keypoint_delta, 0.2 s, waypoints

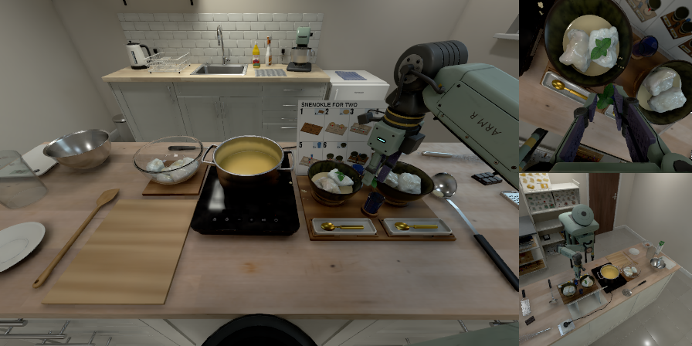R 286 311 360, 5 100 5, 86 -6 50, 27. Base. Head 0 40. Camera 457, 0 64 77, 100 0 0

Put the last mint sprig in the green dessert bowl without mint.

R551495511506501505498500500 B500500500
